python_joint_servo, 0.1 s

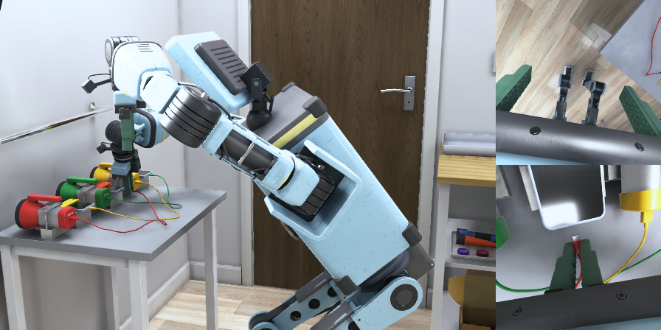R joints 139 55 -101 100 -97 104 -117, 536 -388 64, -4 -36 -93, -33 -88 35, 8. L joints 163 23 -88 82 -58 109 -114, 491 106 322, 0 0 -100, 0 -100 0, 110. Torso joints 241. Base. Camera 381 1585 621, -11 -96 -24, -99 12 -1
right.servo_j([2.418, 0.955, -1.754, 1.742, -1.693, 1.821, -2.050])
right.gripper.move(0.008)
left.servo_j([2.838, 0.403, -1.531, 1.438, -1.017, 1.906, -1.997])
left.gripper.move(0.110)
torso.move(0.241)
base.move(0.000, 0.000, 0.000)

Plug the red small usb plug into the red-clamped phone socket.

right.servo_j([2.416, 0.924, -1.766, 1.700, -1.705, 1.842, -2.069])
right.gripper.move(0.000)
